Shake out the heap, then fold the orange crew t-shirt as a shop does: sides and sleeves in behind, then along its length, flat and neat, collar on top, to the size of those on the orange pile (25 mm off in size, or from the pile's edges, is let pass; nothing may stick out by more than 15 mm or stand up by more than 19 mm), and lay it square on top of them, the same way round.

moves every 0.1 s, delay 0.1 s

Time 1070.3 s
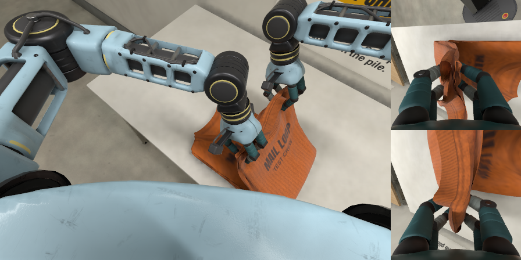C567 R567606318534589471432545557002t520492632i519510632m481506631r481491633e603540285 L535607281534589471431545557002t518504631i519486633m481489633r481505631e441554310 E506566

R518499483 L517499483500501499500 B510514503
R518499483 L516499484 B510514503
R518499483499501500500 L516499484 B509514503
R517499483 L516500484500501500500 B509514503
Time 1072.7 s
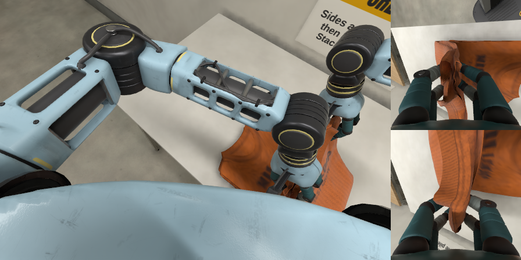C567 R592607297533589469434545560002t520492632i519510632m481506631r481491633e624541258 L559607261533589469434545560002t518504631i519486633m481489633r481505631e470556306 E506566

hold
R499499498 L499499498
hold
L499499499
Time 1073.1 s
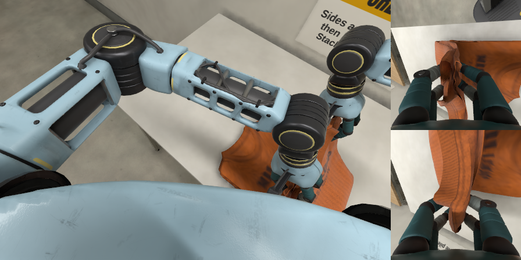C567 R592607296533589469434545560002t520492632i519510632m481506631r481491633e624541258 L560607260533589469434545560002t518504631i519486633m481489633r481505631e470556306 E506566

hold
hold
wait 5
R497501501 L497501500
R495503502499500499500 L495503502499500499500
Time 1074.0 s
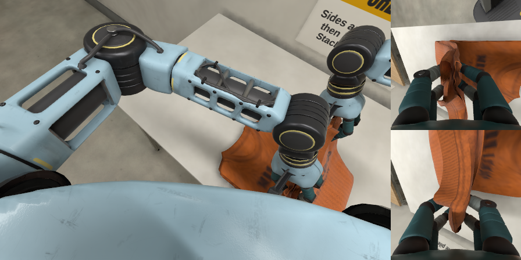C567 R592607296533589469434545560002t520492632i519510632m481506631r481491633e624541258 L560607260533589469434545560002t518504631i519486633m481489633r481505631e470556305 E506566

R492506505498500498500 L492507505498500498500
R490509507497500497500 L491509507497500497500
R489510508497500496500 L489511508497500496500
R489511509498500496500 L489511508497500496500
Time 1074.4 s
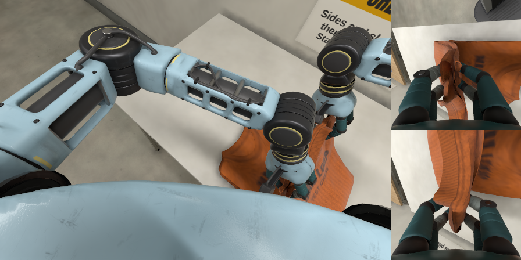C567 R590609298535588467435548559002t520492632i519510632m481506631r481491633e622541262 L558609262535588468435548559002t518504631i519486633m481489633r481505631e467557306 E506566

R489511508498500496500 L489512508497500496500
R489512507498500497500 L489512508498500497500
R489512507497500497500 L489512507497500497500
R490512507497500497500 L489512507497500497500
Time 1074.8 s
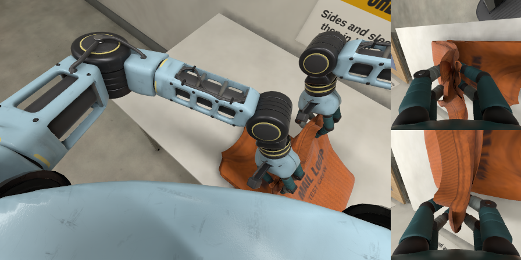C567 R587613301539585465437552557002t520492632i519510632m481506631r481491633e618542269 L555613265539585465437552557002t518503631i519486633m481489633r481505631e461561307 E506566

R490512508498499497500 L490512507497500497500
R490512508498499497500 L490513507497500497500
R490513507498500497500 L490513507498500497500
R490513507498500496500 L490513507498499497500
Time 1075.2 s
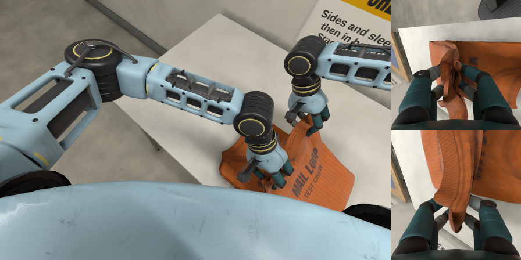C567 R584618304542583462439556555002t520492632i519510632m481506631r481491633e614544275 L552618268542583462439556555002t518503631i519486633m481489633r481505631e456565308 E506566

R490513506497500497500 L490513507498499497500
R490513506497500497500 L490514507497500497500
R491513506497500497500 L491514507497500497500
R491514506498500497500 L491514507497500497500
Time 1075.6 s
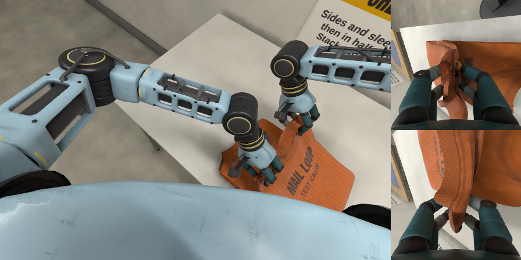C567 R582622306545579459441561553002t520492632i519510632m481506631r481491633e609547281 L549622270544580460441560554002t518503631i519486633m481489633r481505631e451568307 E506566

R491514506498499497500 L491514506497500496500
R491514506498499497500 L491514506
R491514506498500497500 L491515506498500497500
R491514506498500497500e481508513 L491514506498500497500
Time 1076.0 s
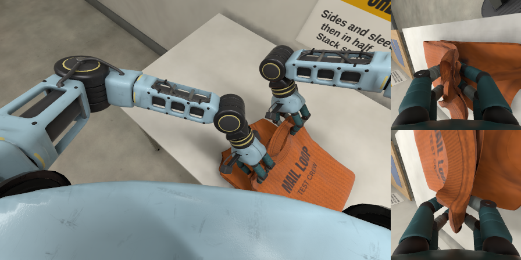C567 R579627308548577457443564551002t520492632i519510632m481506631r481491633e604550285 L547627272547577457443564552002t518503631i519486633m481488633r481505631e446572306 E506566

R492514506498500497500 L491515506497500497500
R492514506 L491514506
R491514506498500498500 L492515506498499498500
R491513506498500498500 L492514506498499497500
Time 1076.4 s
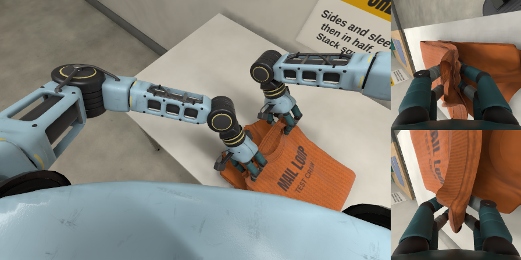C567 R577632311550574455445567550002t520492632i519510632m481506631r481491633e598553289 L544632275549574455445567550002t518503631i519486633m481488633r481505631e442576304 E506566

R493512504 L493512504e492506496
R495509503499500498500 L494509503498500498500e495504498
L496506501
R498502500
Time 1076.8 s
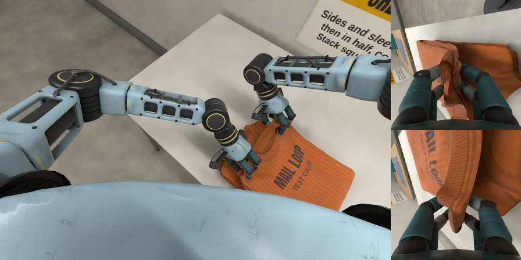C567 R575636312551572453447570548002t520492632i519510632m481506631r481491633e593557291 L542636276551572454446569548002t518503631i519486633m481488633r481505631e440578303 E506566

hold
hold
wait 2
R498499500 L499499500
R498499501 L498499500
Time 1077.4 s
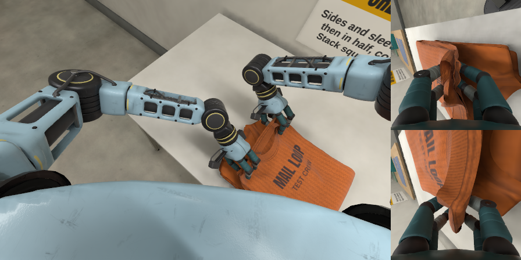C567 R575636312552572453447570548002t520492632i519510632m481506631r481491633e592557292 L542636276552572453446570548002t518503631i519486633m481488633r481505631e439578303 E506566

hold
hold
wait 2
R498501500 L499501500500500499500
R497502500499500499500 L498503500
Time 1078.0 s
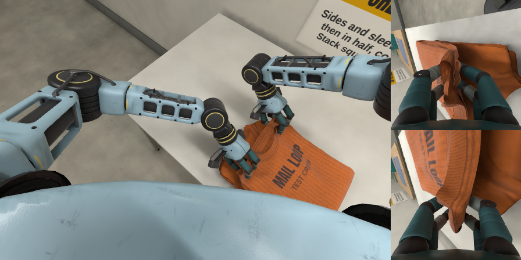C567 R574636313552572453447570548002t520492632i519510632m481506631r481491633e592557292 L542636277552572453446570548002t518503631i519486633m481488633r481505631e439578303 E506566

R496505501499499498500 L496505501499500498500
R495506502498499498500 L494506502498500498500
R494507503498499497500 L494507504497500497500
R494508503498500497500 L494508504497500497500
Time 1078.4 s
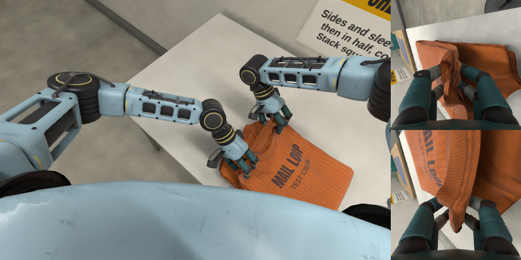C567 R573638314553570453448571547002t520492632i519510632m481506631r481491633e589559293 L541638277553571453448571547002t518503631i519486633m481488633r481505631e438580302 E506566

R494508503498500497500 L494508503497500497500
R495508502498500497500 L494508503498500497500
R495506502498500498500 L495507503498500497500
R496505501 L496505502
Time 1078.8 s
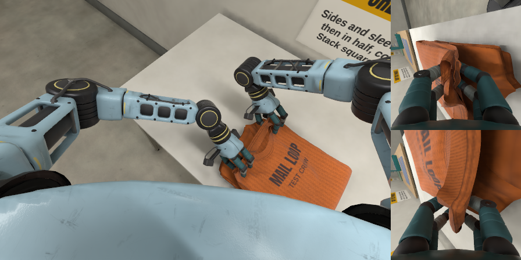C567 R572640315555567451450574545002t520492632i519510632m481506631r481490633e585562294 L539640278555567450450574545002t518503631i519486633m481488633r481505631e436582300 E506566

R498503500499500499500
hold
hold
L499500499
